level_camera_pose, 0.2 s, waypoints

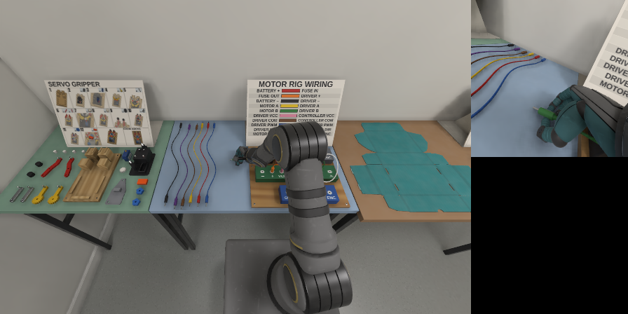R 2 701 529, -44 90 0, 0 0 100, 3, tips 15 26 91, 16 46 92, 5 37 63. Base. Head 0 52. Camera 703, 0 79 62, 100 0 0
R501675382456590500500500600003t500500500i500500500m500500500 B500500500 E500500

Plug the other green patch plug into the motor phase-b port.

R501675382456590500500500600000t500504498i500496497m500500497
